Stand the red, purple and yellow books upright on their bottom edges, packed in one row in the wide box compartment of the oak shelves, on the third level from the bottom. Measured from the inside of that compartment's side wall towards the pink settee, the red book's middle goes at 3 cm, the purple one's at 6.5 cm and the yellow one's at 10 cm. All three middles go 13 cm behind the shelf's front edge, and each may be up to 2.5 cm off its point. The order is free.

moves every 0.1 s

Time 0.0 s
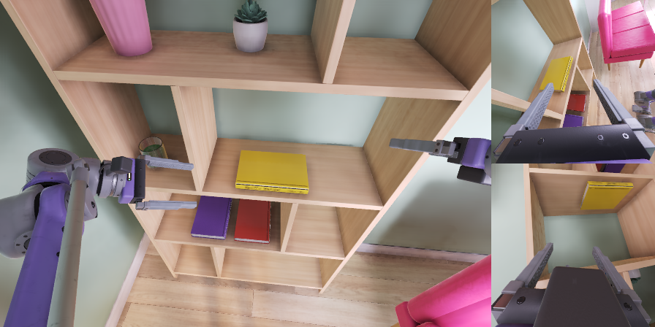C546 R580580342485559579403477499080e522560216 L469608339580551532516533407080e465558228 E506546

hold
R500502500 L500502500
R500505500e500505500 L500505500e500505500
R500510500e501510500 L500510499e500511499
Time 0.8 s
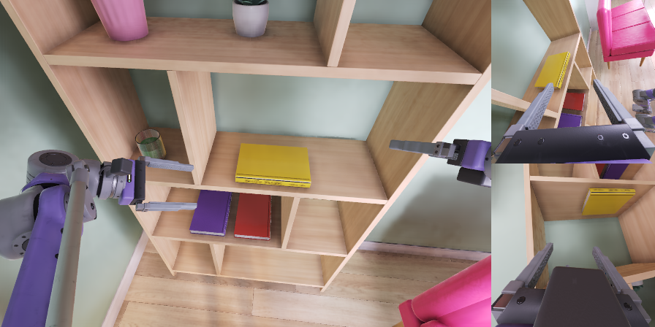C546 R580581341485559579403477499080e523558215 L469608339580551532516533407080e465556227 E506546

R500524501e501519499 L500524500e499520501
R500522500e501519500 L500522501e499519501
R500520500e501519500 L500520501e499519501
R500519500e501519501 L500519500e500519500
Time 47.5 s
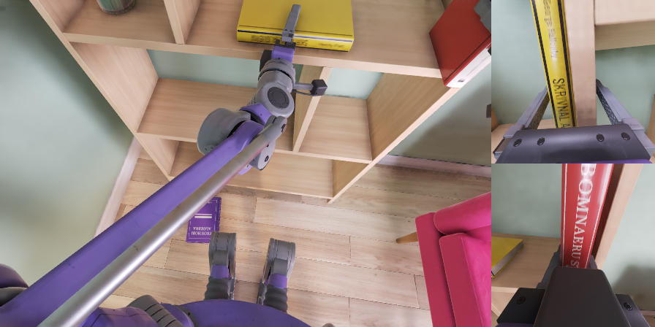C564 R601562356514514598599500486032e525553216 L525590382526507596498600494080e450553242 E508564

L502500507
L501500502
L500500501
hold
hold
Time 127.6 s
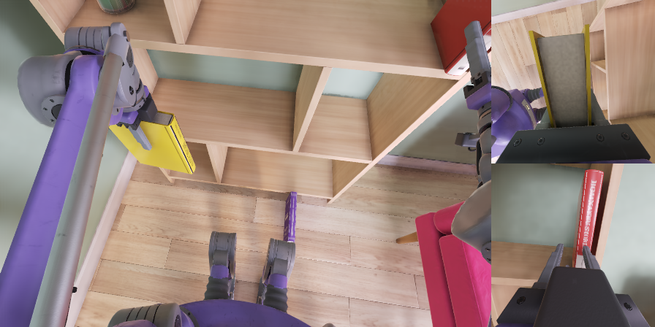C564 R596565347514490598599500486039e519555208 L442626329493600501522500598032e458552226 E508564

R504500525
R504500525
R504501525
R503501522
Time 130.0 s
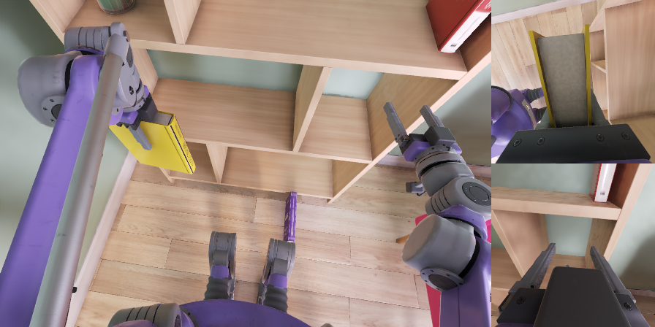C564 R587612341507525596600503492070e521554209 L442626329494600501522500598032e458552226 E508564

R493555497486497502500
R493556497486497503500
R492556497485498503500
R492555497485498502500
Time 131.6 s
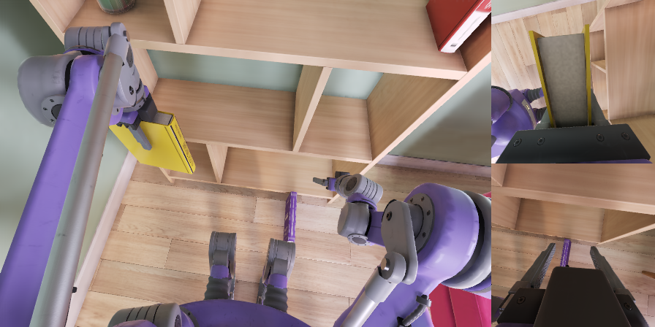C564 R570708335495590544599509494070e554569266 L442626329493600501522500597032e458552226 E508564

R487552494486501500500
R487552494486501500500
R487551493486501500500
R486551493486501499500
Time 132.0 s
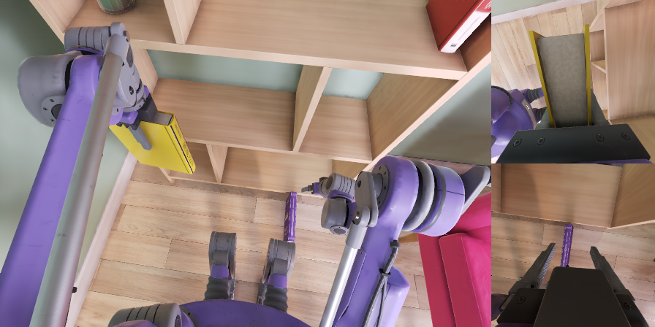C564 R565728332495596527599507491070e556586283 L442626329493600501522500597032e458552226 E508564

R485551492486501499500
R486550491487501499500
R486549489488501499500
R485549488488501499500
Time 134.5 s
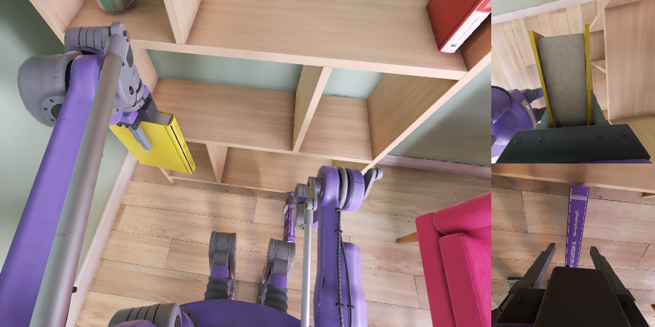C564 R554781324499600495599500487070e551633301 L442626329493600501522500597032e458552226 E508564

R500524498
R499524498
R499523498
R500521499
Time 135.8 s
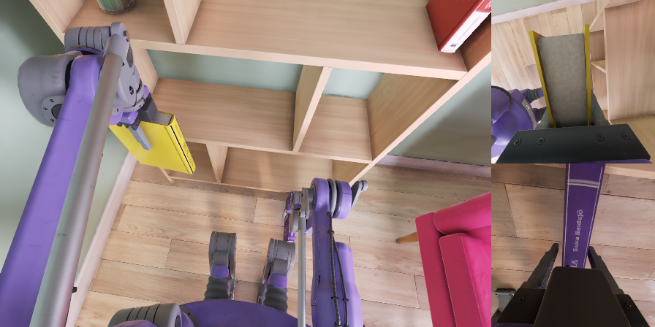C564 R554797323499600495599500487051e551649301 L442626329493600501522500597032e458552226 E508564

R500500500500500500460
R500500500500500500460
R499500501500500500468
hold
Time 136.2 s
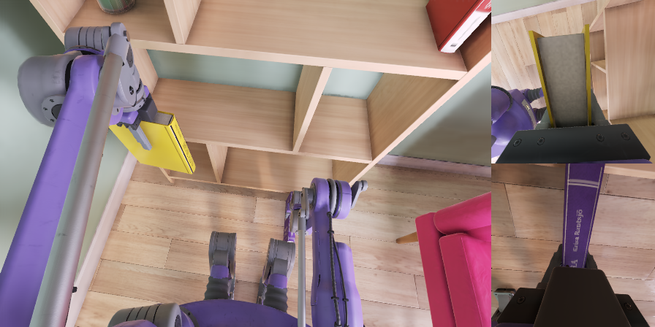C564 R554797323499600495599500487032e551649301 L442626329493600501522500598032e458552226 E508564

hold
R500500500
hold
hold
R500493499
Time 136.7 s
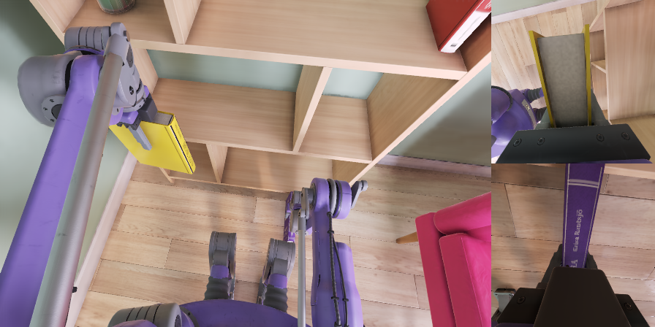C564 R554797323499600495599500487032e551649301 L442626329493600501522500598032e458552226 E508564

R501485498
R506472496499502501500
R512460495498504503500
R517456494498505504500
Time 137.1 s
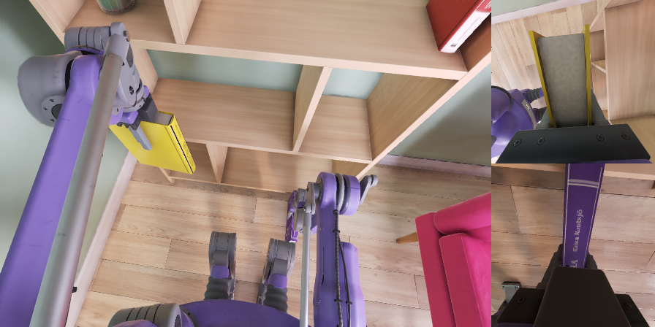C564 R555789322498600494599501485032e554638301 L442626329493600501522500597032e458552226 E508564

R520457495499506505500
R520457496499507506500
R519457498499508506500
R515460499499507506500
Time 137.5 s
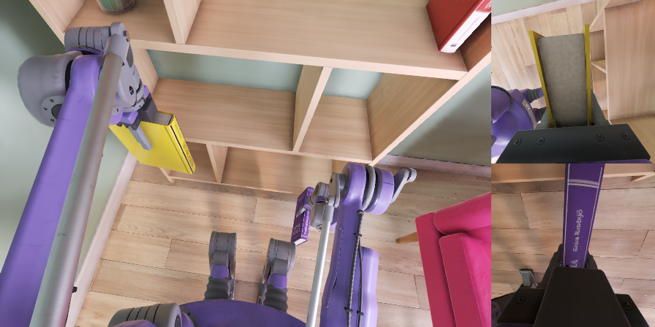C564 R565768320488599493596510473032e562621297 L442626329493600501522500598032e458552226 E508564

R511465500500506506500
R507474500500505504500
R504484500500504503500
R501492500
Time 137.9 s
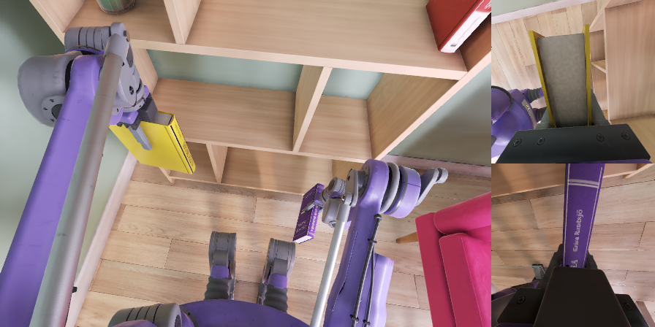C564 R568758320481598494593516467032e565611294 L442626329493600501522500597032e458552226 E508564

R500496500
hold
hold
E499497
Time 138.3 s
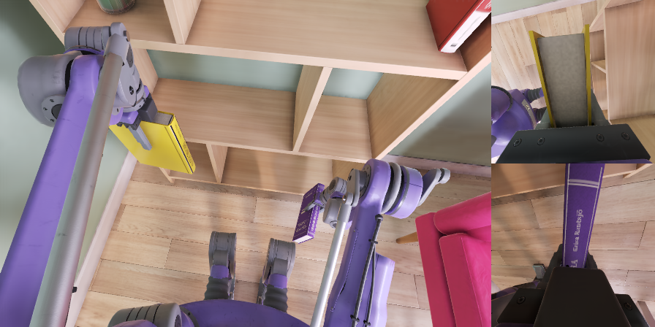C564 R568757320480598494593517466032e565611294 L442626329493600501522500598032e458552226 E508564

E489481
E470452
E449419
E435395
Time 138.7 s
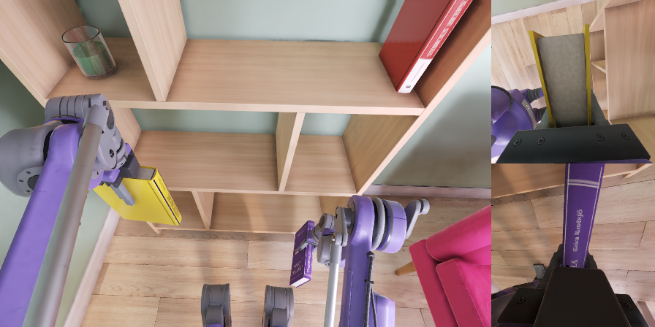C551 R556760325481598491596517479032e557614299 L430629318493600500509500600032e460555217 E500551

E431388
E439402
E458433
hold
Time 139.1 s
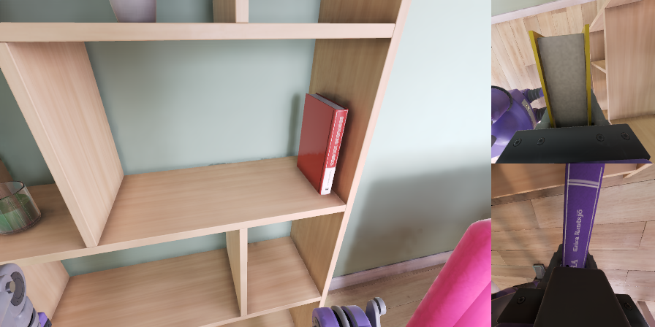C529 R533766333484598487599517503032e540620308 L412635295494600499485500599032e466561205 E486529

hold
hold
hold
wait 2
R501489500499501502500
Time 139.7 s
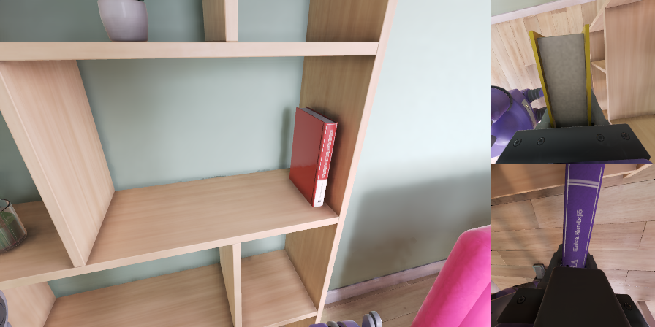C527 R531767334484598487599517504032e539621309 L411636294494600498483500599032e466562204 E485527

R502479501498504503500
R503465501498507506500
R502453500497510509500
R500445499497511510500
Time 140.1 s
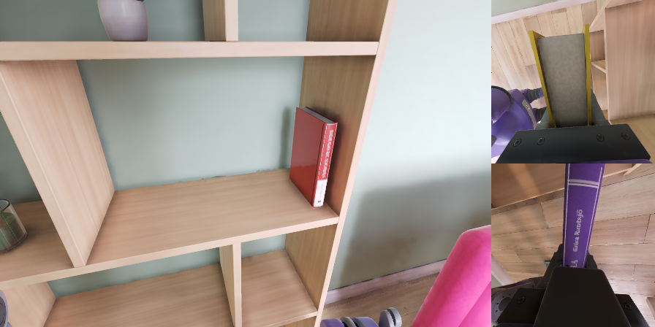C527 R532753334474596486597525494032e543610304 L411636293494600498483500599032e466562204 E485527

R497443498497512511500
R496443497496512511500
R495443497496512512500
R493442496497512512500
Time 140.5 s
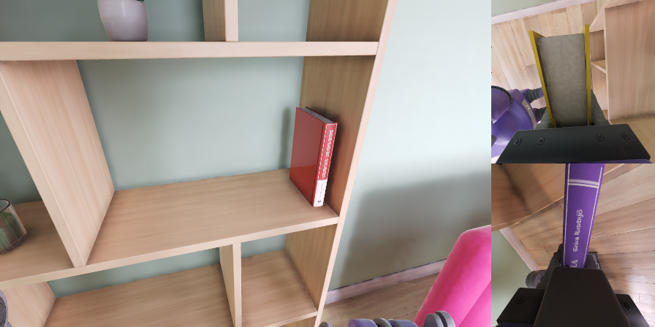C527 R530729333456589487588540475032e546592293 L411636294494600498483500599032e466562204 E485527

R491442495497513512500
R491443495497513512500
R491443495497512512500
R490443495497512513500
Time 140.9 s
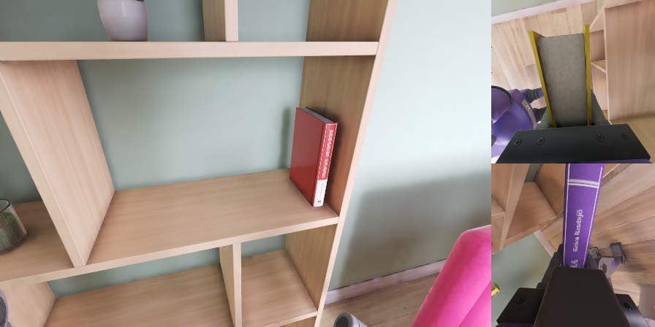C527 R526704331440580494574552457032e546578278 L411636294494600498483500599032e466562204 E485527

R490443495497512513500
R490442495497512513500
R490442495497513513500
R490443494497513513500
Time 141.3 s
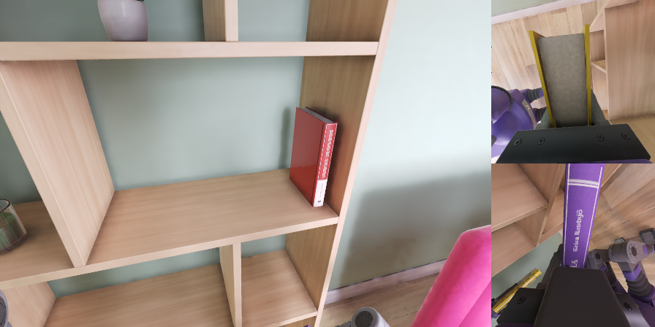C527 R522682329427569502556561444032e543568260 L411636294494600498483500599032e466562204 E485527

R490443494497512513500
R491442495497512514500
R491442495497512514500
R491442495497513514500
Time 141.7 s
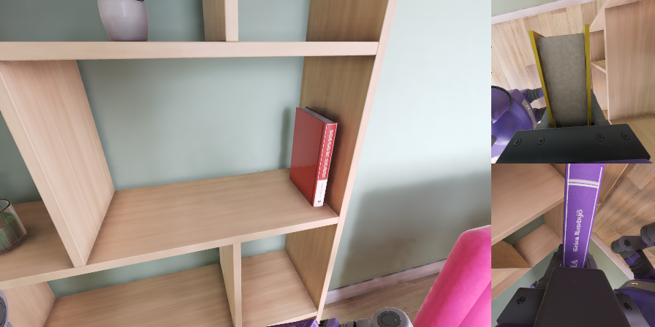C527 R518654327416553516529566431032e538563240 L411636294494600498483500599032e466562204 E485527

R492442495497513514500
R493442496498513514500
R493442496498512515500
R493442496498512515500
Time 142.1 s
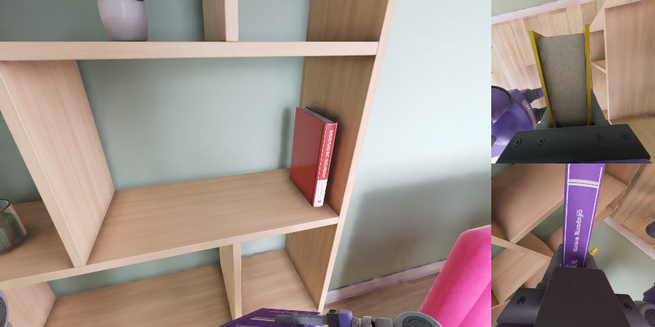C527 R514629325412537531501566425032e529563220 L411636294493600498483500599032e466562204 E485527

R494443497498513514500
R495444497498513514500
R497445498498513515500
R499446500498513515500
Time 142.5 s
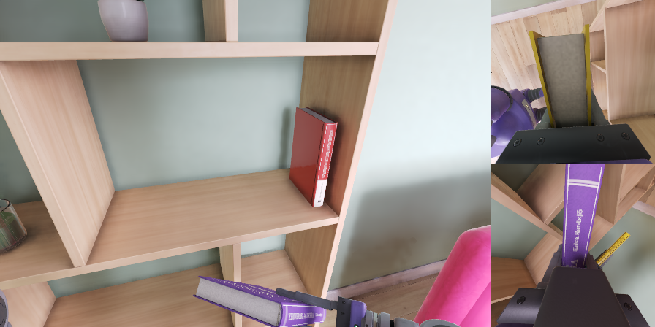C527 R512605324415521548473560425032e521569203 L411636294494600498483500599032e466562204 E485527

R500447502498513515500
R502449504498513515500
R505451506499513515500
R508454511499513514500
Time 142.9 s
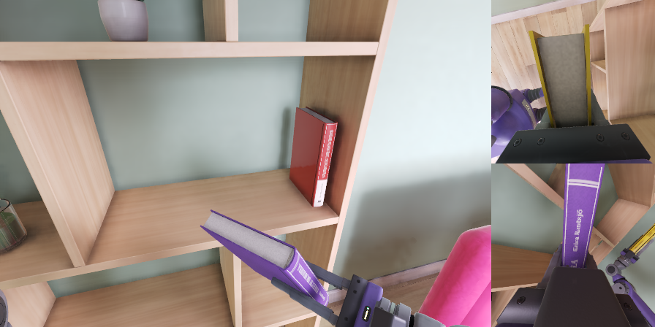C527 R513584326423506564446549431032e516575192 L411636294494600498483500599032e466562204 E485527

R511457516498513514500
R515463524498513514500
R518469531498513513500
R519478540498513513500
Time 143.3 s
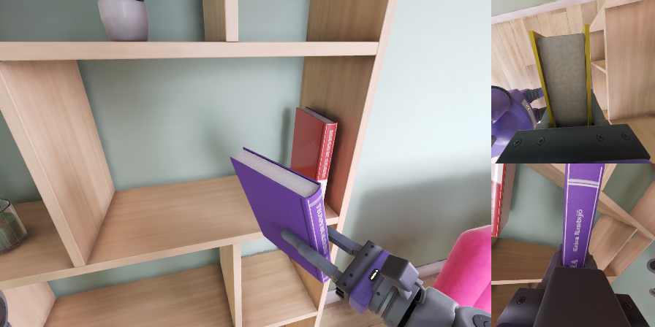C527 R519568336438496578425533443032e518574192 L411636294494600498483500599032e466562204 E485527

R520485546497514513500
R521492551496514512500
R521497553496513511500
R520501553496512510500
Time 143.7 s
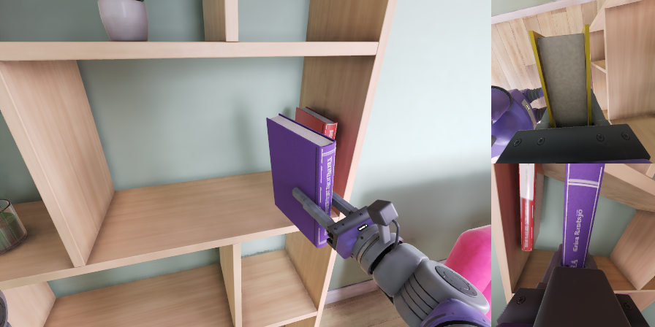C527 R528564358457492590410515458032e528567201 L411636294494600499483500599032e466562204 E485527

R519504550496512509500
R517506543496510508500
R514506534497508506500
R513507521499505504500
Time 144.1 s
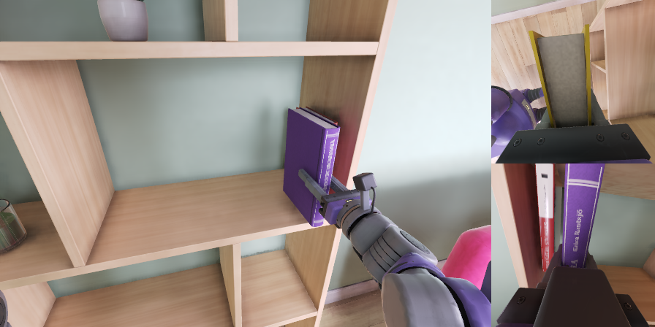C527 R536566377473495596404501473032e534563215 L411636293494600498483500599032e466562204 E485527

R511508511
R508505504
R505502501
R502500500
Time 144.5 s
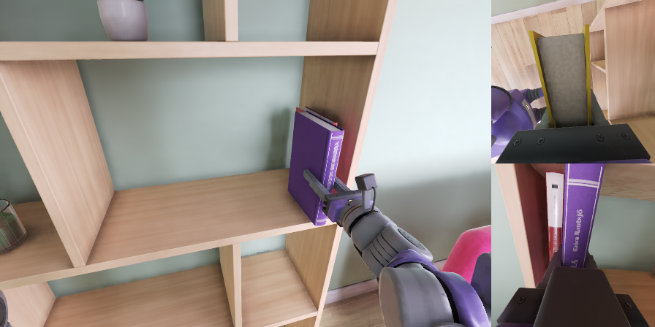C527 R539569380474495596403500474032e534563218 L411636293494600498483500599032e466562204 E485527

hold
hold
R500498499502500500500
hold
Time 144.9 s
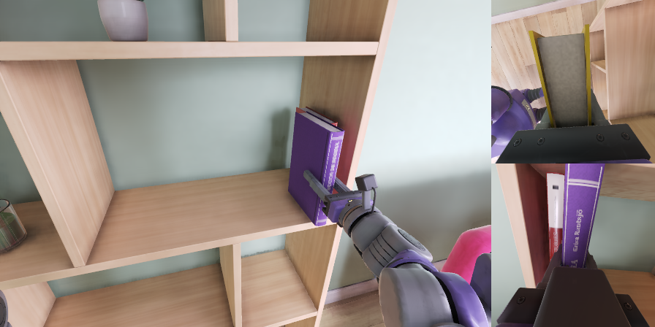C527 R540569380474495596403500474032e534563218 L411636293494600498483500599032e466562204 E485527

hold
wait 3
R501498498
hold
R500498499
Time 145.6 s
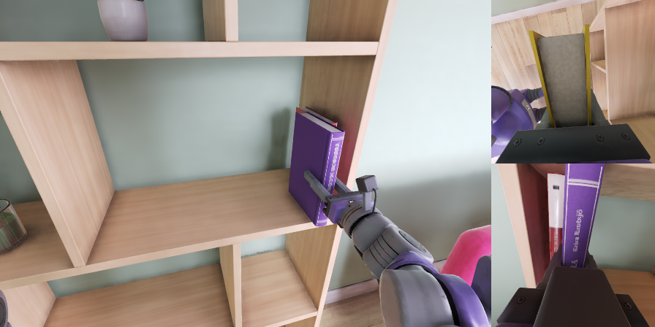C527 R540569380474494596403500474032e534563218 L411636294494600498483500599032e466562204 E485527

hold
hold
R501499500
R501501500
R502503501
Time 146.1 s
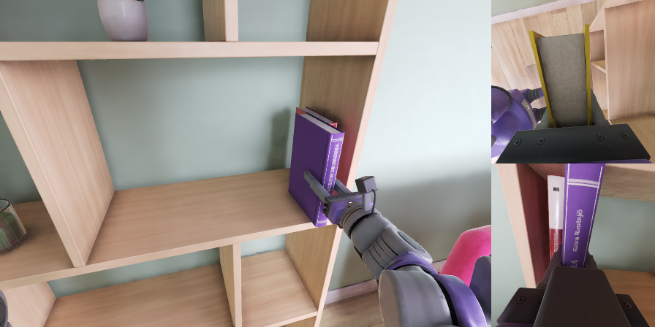C527 R540570380474494596403500474032e534563218 L411636293494600498483500599032e466562204 E485527

R502503501
R501503500
R500503499
R500498499
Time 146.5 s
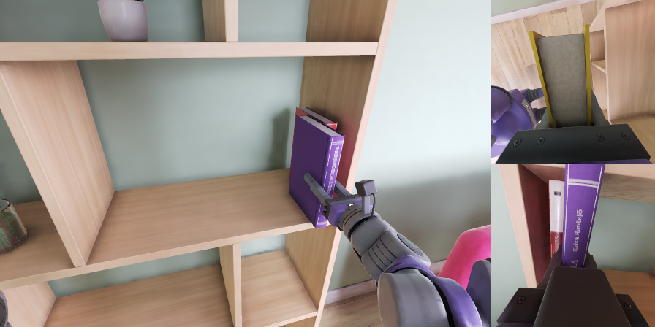C527 R540572381474494596403501474032e534563220 L411636294494600499483500599032e466562205 E485527

hold
hold
hold
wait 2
R500498500501500501510
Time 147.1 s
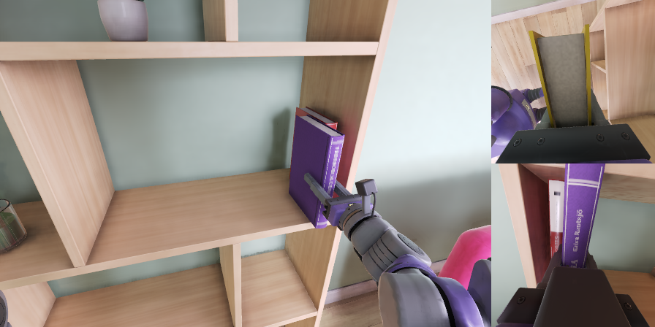C527 R540572381474494596403500474032e534563219 L411636294494600498483500599032e466562204 E485527

R500500500500500500507
hold
hold
hold
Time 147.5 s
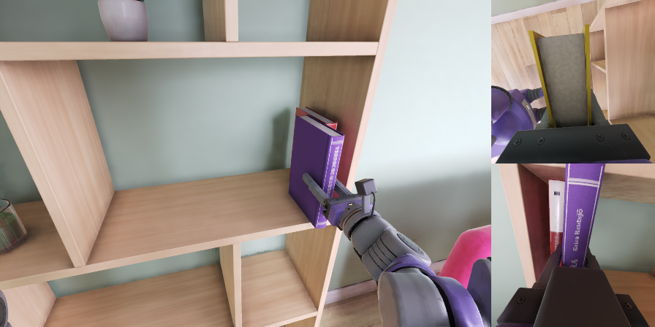C527 R540572381474494596403500474039e534563219 L411636294494600498483500599032e466562204 E485527

hold
hold
R502501493
R505503483
R507504473
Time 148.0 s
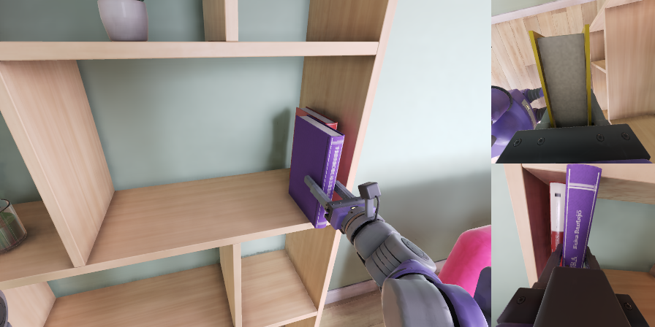C527 R541572377474494596403500474039e533563216 L411636294494600498483500599032e466562204 E485527

R509505468
R509506469
R508506472
R503504477
